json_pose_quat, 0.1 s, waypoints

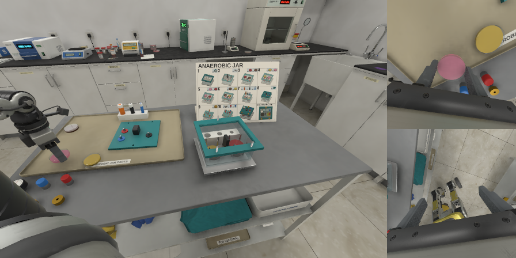R 330 -249 360, 0 0 -100, -29 -96 0, 110. L 180 642 56, 0 1 -100, -12 -99 -1, 57. Base. Camera 114 43 453, 68 39 -62, 50 -86 0
{"right": {"position": [0.330, -0.249, 0.360], "rotation": [0.000, 0.989, -0.148, 0.001], "gripper": 0.110}, "left": {"position": [0.180, 0.642, 0.056], "rotation": [0.004, -0.998, 0.063, -0.001], "gripper": 0.057}, "base": [0.000, 0.000, 0.000]}

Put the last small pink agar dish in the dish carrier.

{"right": {"rotation": [0.001, 0.989, -0.148, 0.001]}, "left": {"position": [0.229, 0.569, 0.080], "rotation": [0.000, -0.996, 0.084, 0.000], "gripper": 0.054}, "base": [0.000, 0.000, 0.001]}
